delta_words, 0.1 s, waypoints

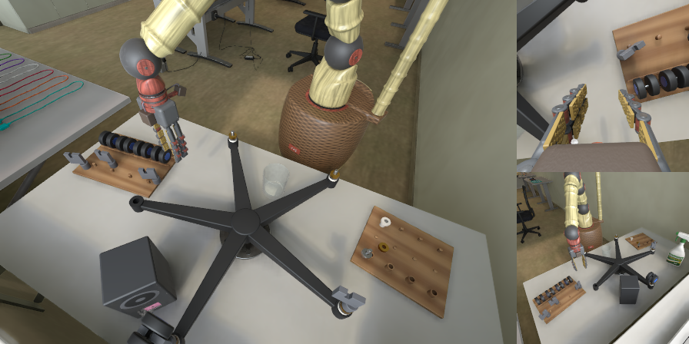R -238 530 506, 1 100 0, -84 1 54, 55. Base. Camera 679, 4 78 63, 100 -6 0

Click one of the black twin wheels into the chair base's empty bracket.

R left 28 down 9 away 25 ccw 5 B501500500
